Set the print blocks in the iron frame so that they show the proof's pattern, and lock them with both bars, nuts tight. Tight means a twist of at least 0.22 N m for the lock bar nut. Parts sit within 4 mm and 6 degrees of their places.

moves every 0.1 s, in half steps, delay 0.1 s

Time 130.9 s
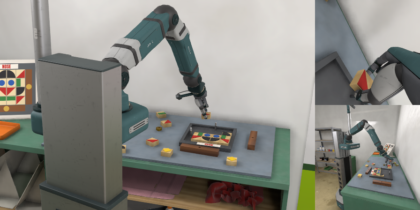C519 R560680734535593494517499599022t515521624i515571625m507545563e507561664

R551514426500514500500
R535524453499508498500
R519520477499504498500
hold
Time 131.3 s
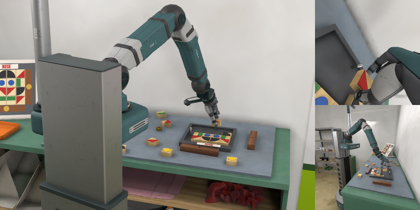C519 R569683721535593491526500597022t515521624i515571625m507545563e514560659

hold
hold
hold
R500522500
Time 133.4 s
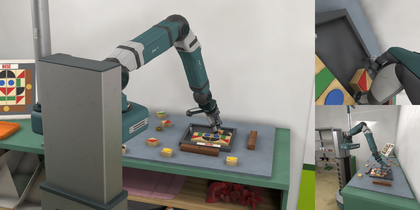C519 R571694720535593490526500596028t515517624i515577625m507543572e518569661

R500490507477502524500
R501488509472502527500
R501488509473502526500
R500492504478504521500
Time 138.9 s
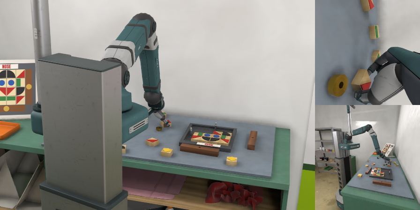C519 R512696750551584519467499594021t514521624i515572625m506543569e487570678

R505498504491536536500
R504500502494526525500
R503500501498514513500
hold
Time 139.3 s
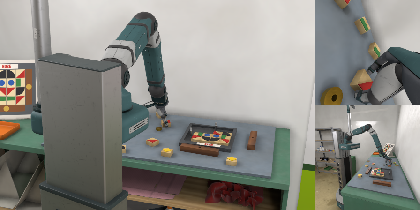C519 R512696751532595503490500599021t514521624i515572625m506543567e489569677

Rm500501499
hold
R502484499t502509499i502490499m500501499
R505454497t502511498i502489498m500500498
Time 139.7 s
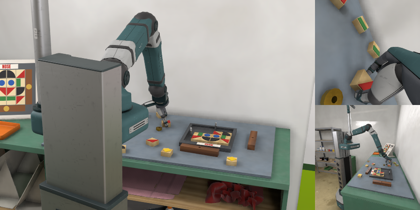C519 R512696750531595503492500600022t514521624i515572625m506544567e489569677

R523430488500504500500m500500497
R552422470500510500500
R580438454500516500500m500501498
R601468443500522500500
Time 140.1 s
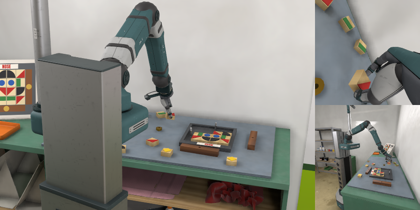C519 R519682746531595502497499600021t515522624i516572625m506544564e490559672

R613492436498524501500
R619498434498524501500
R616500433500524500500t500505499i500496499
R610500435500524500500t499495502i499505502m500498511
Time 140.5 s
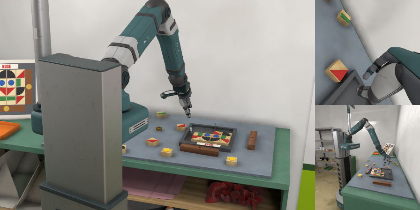C519 R542680734530595496514500599007t516532622i517562623m506545563e500555665

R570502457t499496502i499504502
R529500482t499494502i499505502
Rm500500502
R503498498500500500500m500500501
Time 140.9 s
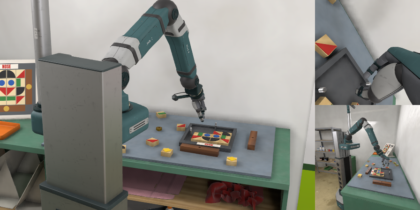C519 R553680727530595493522500598012t515527624i516566625m506543573e507555661

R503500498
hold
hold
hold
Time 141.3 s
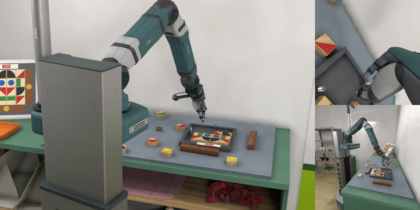C519 R554680726530595493522500597014t515526625i516567625m506543574e507555661

hold
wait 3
R476502515501496502500t500494500i500507500
R452502532501492502500t500486500i500514500
R431504545500488504500
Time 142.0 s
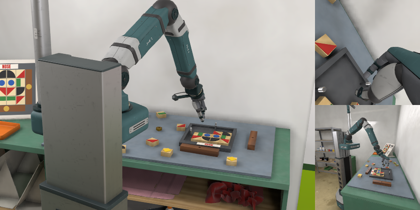C519 R552680727530595494521500598015t515525625i516568626m506543574e506555661

R423506550500488504500
R428506547500488504500
R443502537
R466500521501496502500
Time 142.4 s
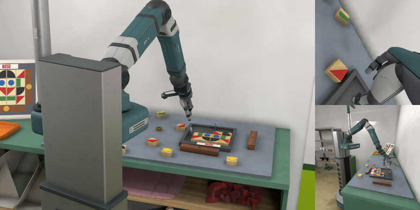C519 R538681737528596496513500599034t515513625i516581625m506543574e500556666

hold
R497502502
hold
R498504501
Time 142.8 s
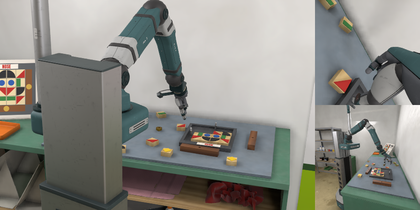C519 R534681739527596497511500599035t515512625i516581625m506543574e498557667

R487528501500498500500
R478556502500496500500
R479570501500496500500
R489564502
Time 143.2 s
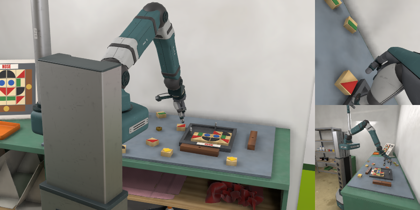C519 R531687739527596497510500599035t515512625i516581625m506543574e498561670

R495540499
hold
hold
R500500500
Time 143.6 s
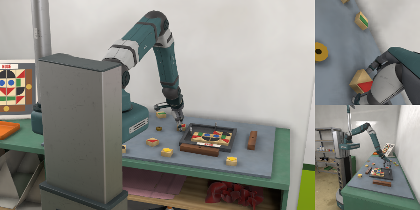C519 R530696740527596498509500600035t515512625i516581625m506543574e498567673

Rt500507500i500494500
Rt500513500i500488500
Rt500513500i500488500
Rt500503499i500497499
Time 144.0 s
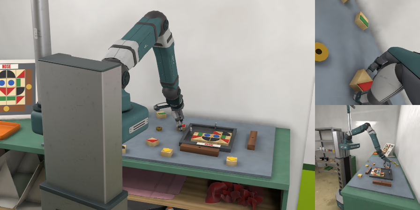C519 R530696740527596498509500600023t515520625i515573626m506543574e498567673

Rt500504499i500496499m500500498
Rm500500497
R500500500499498498500t500506499i500494499m500500497
R498502501500494496500m500500497
R497502499500492493500m500500497
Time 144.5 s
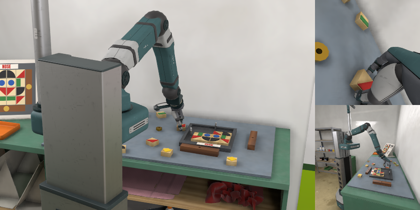C519 R530696740528596498508500600022t515521624i515572625m506543571e498567673

R499502498500494496500m500500497
Rm500500497
hold
hold
R502474499t501508499i502491499m500501499
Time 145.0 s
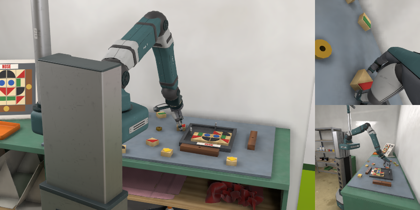C519 R530696740531595498505500600021t515521624i515572625m506543567e498568673

R507444496t501510498i502490498m500501498
R527424486502504499500t501511498i501489498m500501498
R551424471500510500500m500501498
R577448457500516500500m500501498
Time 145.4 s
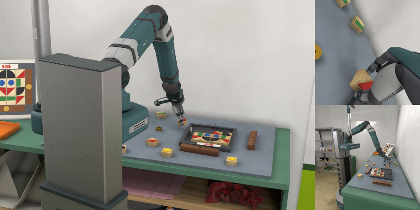C519 R532687738531595499506500600021t515521624i516572625m506544565e498560669

R595478449498520501500
R600496446498522501500
R594502450500520500500
R571514459500514500500
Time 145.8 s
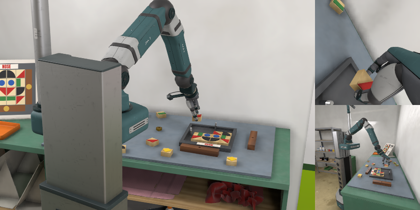C519 R549680729530595494519500598022t515521624i515571625m506545563e505555662

R547522474499508498500
R523518488499504498500
R509508495
hold
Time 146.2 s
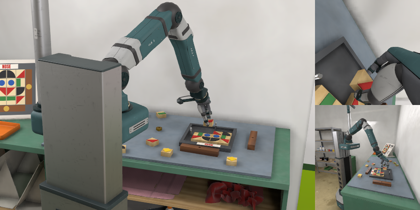C519 R560683723530595492526500597022t515521624i515571625m506545563e511558660

hold
hold
R500524500
R499546498
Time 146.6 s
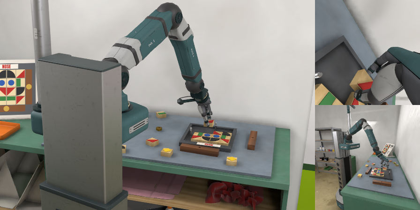C519 R560683723530595492526500596022t515521624i515571625m506545563e511558660

R499552498
R502542499502502499500
R508524498
R512510497t500508499i501492499
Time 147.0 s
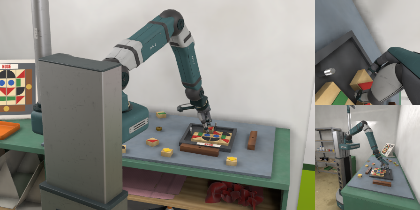C519 R560693723530595492527500596022t515521624i515571625m506545563e513565663

R508502498499500498500t500503500i500497500
Rt500499500i500501500
Rt499497500i500503500
Rt499496500i500504500
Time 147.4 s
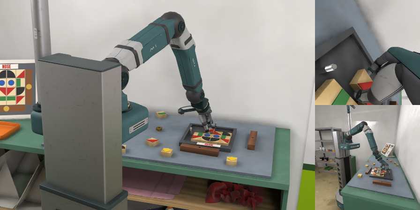C519 R561694722531595492527500596023t516521624i515573626m506545563e514567663

R502500499
Rt500498500m500499503
Ri500501500m500499506
hold
